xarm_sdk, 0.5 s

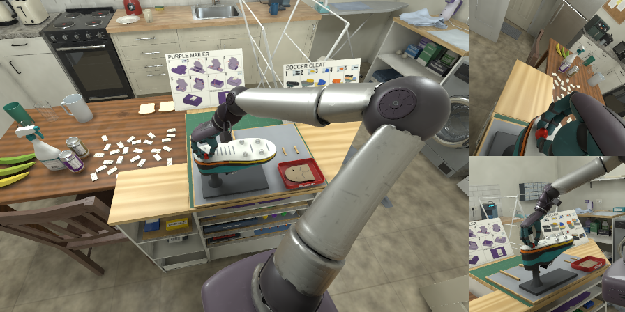R 495 71 230, -1 -1 -100, 41 91 -1, 9, tips 14 33 124, 25 58 125, 6 57 124, -10 41 57, -21 40 52. Base. Camera 16 127 769, 62 -20 -76, -31 -95 0
arm.set_servo_cartesian([495.3, 70.6, 230.2, -179.3, -0.4, 155.6])
arm.set_gripper_position(78)
arm.move_thumb(13.5, 33.5, 124.2)
arm.move_index(24.7, 57.8, 125.4)
arm.move_middle(6.0, 56.8, 124.3)
arm.move_ring(-9.7, 40.6, 57.3)
arm.move_little(-21.5, 40.4, 52.0)
base.move(0.0, 0.0, 0.0)

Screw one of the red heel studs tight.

arm.set_servo_cartesian([494.0, 71.1, 229.3, -179.5, 0.1, 107.5])
arm.set_gripper_position(0)
arm.move_thumb(18.2, 49.8, 119.0)
arm.move_index(22.4, 49.8, 122.5)
arm.move_middle(5.8, 51.7, 121.8)
arm.move_ring(-9.7, 42.6, 56.0)
arm.move_little(-21.5, 41.4, 50.8)
base.move(0.0, 0.2, 0.0)
